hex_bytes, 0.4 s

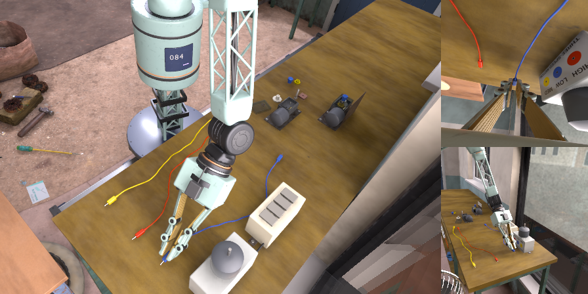R -43 816 327, -38 74 -56, 83 0 -56, 11. Base. Camera 885, 8 77 64, 99 -11 0

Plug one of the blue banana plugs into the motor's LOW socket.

7EF7FB70058980254BFFF800800800
